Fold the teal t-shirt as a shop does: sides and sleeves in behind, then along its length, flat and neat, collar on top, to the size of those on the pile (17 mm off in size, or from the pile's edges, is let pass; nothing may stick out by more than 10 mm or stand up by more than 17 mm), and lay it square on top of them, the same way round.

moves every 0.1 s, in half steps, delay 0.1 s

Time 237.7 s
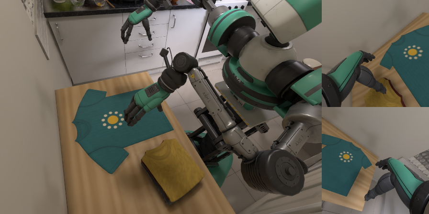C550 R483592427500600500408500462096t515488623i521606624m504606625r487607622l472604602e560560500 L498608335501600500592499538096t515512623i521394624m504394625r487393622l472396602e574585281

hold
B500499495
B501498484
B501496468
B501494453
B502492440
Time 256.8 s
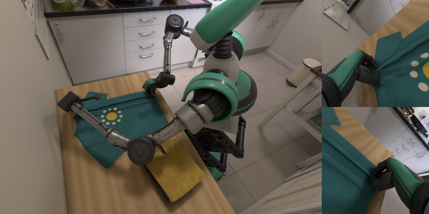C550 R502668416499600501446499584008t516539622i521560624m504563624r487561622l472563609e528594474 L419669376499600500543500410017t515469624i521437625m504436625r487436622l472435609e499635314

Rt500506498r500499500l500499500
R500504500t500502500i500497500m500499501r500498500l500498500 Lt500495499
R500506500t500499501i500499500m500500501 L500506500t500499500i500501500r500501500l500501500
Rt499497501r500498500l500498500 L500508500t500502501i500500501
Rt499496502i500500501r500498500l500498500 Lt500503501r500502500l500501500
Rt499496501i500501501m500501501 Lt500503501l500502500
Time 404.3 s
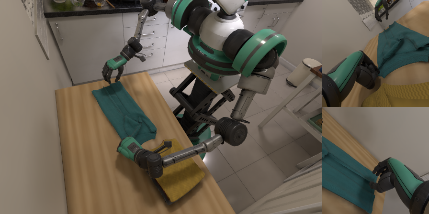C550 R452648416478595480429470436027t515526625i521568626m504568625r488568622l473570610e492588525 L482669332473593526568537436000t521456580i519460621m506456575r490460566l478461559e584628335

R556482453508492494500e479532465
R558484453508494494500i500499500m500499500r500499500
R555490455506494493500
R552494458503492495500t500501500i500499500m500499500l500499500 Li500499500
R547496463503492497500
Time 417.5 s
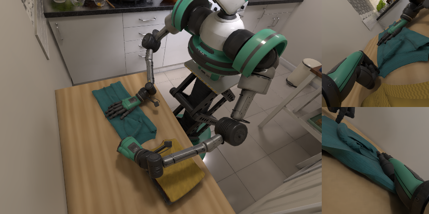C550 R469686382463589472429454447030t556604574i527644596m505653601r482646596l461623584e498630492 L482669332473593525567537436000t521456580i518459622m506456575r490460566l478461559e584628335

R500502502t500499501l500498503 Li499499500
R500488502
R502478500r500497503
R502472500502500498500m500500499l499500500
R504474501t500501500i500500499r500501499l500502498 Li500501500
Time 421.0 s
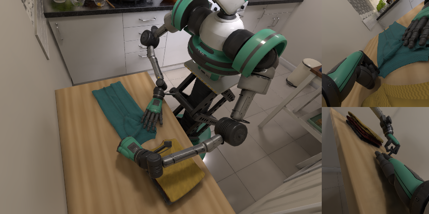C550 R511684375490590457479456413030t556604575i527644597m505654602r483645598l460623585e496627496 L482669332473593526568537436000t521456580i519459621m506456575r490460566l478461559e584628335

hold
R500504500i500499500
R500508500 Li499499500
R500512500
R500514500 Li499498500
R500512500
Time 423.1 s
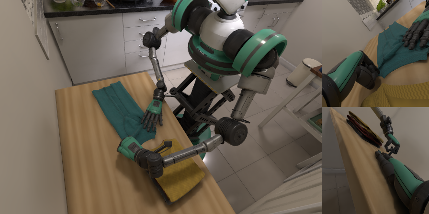C550 R511687375488588454480452414030t555604574i527644596m504654601r482645597l460624584e499629496 L482669332473593525567537436000t521456580i519460621m506456575r490460566l478461559e584628335

R501514504t502500500r500496505l501493507
R499502504510500494500t503499500i500495505
R499490504t500500501m500497504
R497482503510498494500
R498480502i501499501
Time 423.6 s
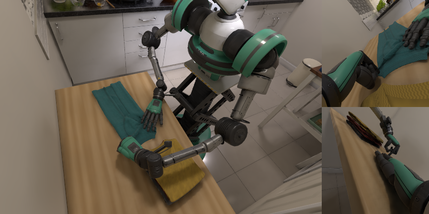C550 R511685375489589455480454414028t557604574i527641600m504651604r482643600l461620587e498628496 L482669332473593526567537436000t521456580i519459621m506456575r490460566l478461559e584628335

R498478500505500495500i500501499m500502498r500501499l500499502
R497478497503502497500i500503497m500503497r500503497l500501500 L500502500
R493480494502504498500t501500500i500503496r500503496l499504496
R486480489500506500500m500501499r500502497
R479482483500508500500t501500500m500502497r500500499l499503496
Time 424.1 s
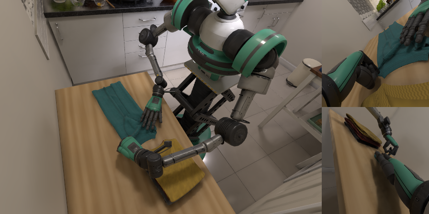C550 R510680375491591459478458412029t556604575i527642598m504653602r482644599l461619589e494625495 L482669332473593526568537436000t521456580i519459621m506456575r490460566l478461559e584628335

R476486480500510500500r500499500 Li500501500
R474492480500512500500t499501500i500501500r500499500
R476496480500512502500m500501498r500504495l500501499e497504479
R480498481502510502500e497504479
R482500482502510500500t498501500m500501498e500506482 Li499499500
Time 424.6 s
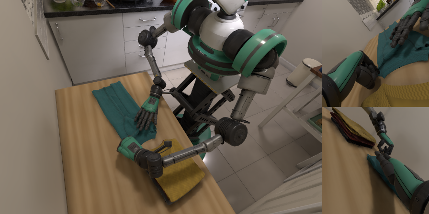C550 R504676370487591460470458415030t556604574i527644596m504652604r483640604l460623585e493625491 L482669332473593526568537436000t521456580i519460621m506456575r490460566l478461559e584628335

R483502484500510500500t499500500
R483506484500510500500 Li499498500
R485510484500508500500t501500500r500499500
R487508487500506500500r500503496
R494504492500504500500 Li499500500
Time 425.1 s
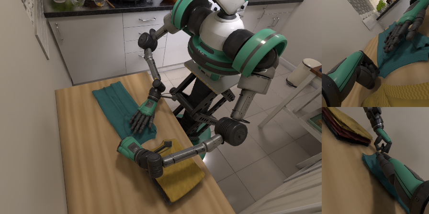C550 R499678366484591462462458417028t555604574i527644597m504651606r483641602l460623585e493628486 L482669332473593526568537436000t521456580i519459621m506456575r490460566l478461559e584628335

hold
Li500501500
Li500502500
R500502500 Li500502499
R498504498500500502500r500499500 Li500502499
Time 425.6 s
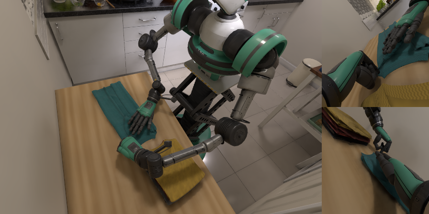C550 R498678365483591462461458418028t556604574i527644597m504651606r483642601l460623585e494628485 L482669332473593526568537436000t521456580i519460621m506456575r490460566l478461559e584628335

R497506495498500502500r499503496
R497508495
R499510496498500502500
R499510494
R497510493498500502500r500503496
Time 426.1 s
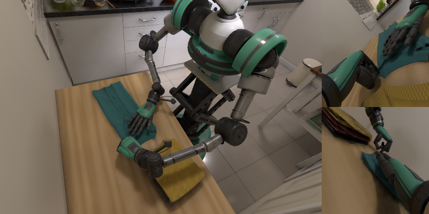C550 R498680364482590461462457419028t556604574i527644597m504651606r482642601l460623585e495629485 L482669332473593526568537436000t521456580i519460621m506456575r490460566l478461559e584628335

R495508495
R497510495498502502500
R499508496 Li500501500
R499504496498500502500
R498502498
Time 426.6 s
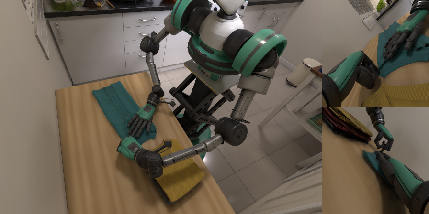C550 R497682362480589459462455420028t556604574i527644597m504651606r483642601l460623585e497631484 L482669332473593526568537436000t521456580i519460621m506456575r490460566l478461559e584628335

Li500501499
hold
Li499499500
R500502500
R500508500
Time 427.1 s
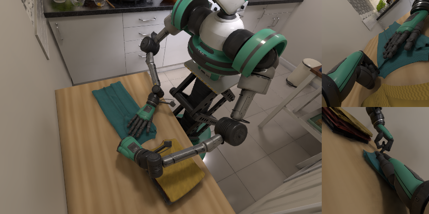C550 R497683362480589458462454420028t556604574i527644597m504651606r483642601l460623585e497631484 L482669332473593526568537436000t521456580i519460621m506456575r490460566l478461559e584628335

R500512500
R500514500
R500514500r500499500
R500516502m500503496r500500499
R500516502502500498500m500504495r500500499
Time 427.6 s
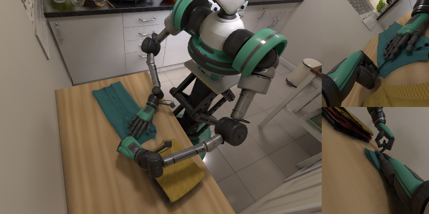C550 R497685362479588458462453420029t556604574i527644597m504651605r483643600l460623585e498632484 L482669332473593525568537436000t521456580i519459621m506456575r490460566l478461559e584628335

R500516502m500504494r500500498
R500514500m500503495r500500497
R500516500t499500500m500503494r499500497
Rm500503494r499501496l501499501
R500516502m500503494r499500498
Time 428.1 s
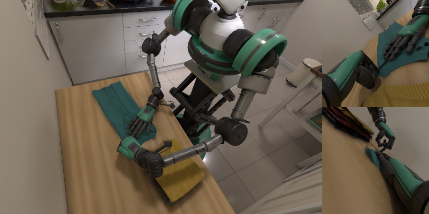C550 R497686362480588457462453420030t555604574i527644597m504654601r482645595l460624584e499633484 L482669332473593525568537436000t521456580i519459621m506456575r490460566l478461559e584628335

Rm500503493r499502498
Rt502499501m500504492r500502498l500498502
Rm500501497 Li500501500
Rm500498503r500500502l500498503
Rm500495508
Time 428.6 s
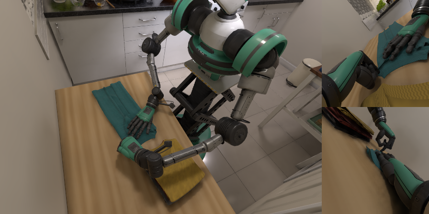C550 R497686362480589458462454420032t556604574i527644597m504658594r482648592l460624584e499633484 L482669332473593525568537436000t521456580i519460621m506456575r490460566l478461559e584628335

R498510502m500497504r500497504l501497504
R498496502m500498504r501496505
R498484502504500499500 Li500499500
R500476500
R500472500 Li499498501
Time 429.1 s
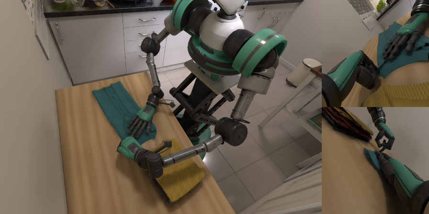C550 R497684362480589460462455419031t556604575i527644597m504654602r483645597l461622587e498632484 L482669332473593526568537436000t521456580i519460621m506456575r490460566l478461559e584628335

R500472502l500501499 Li499498501
R497474503l500502498
R492478506500502500500 Li499498500
R487480513500506500500
R481480520500508500500l499500499
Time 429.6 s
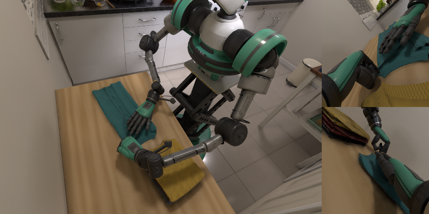C550 R496677363480589460461455420030t556604575i527644597m504654602r483644598l461623585e496630485 L482669332473593526568537436000t521456580i518458621m506456575r490460566l478461559e584628335

R477478528500510500500e489486522
R472480533502512500500e490484526 Li499500500
R469484536502514500500e493484529 Li500501500
R467484540500514500500
R464488541500514500500l500500501 Li500502499
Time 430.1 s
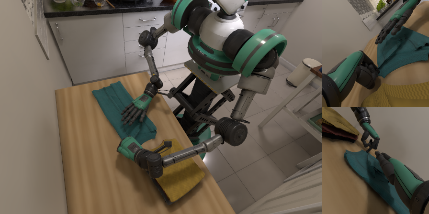C550 R489672372476590463452456424030t556604575i527644597m504654602r483644598l460623584e494626491 L482669332473593526568537436000t521456580i518459621m506456575r490460566l478461559e584628335

R464492541500514500500
R464496541500514500500 Li500502499
R464498543500512502500
R461500547502512502500 Li500503499
R458500550502512500500e495472534
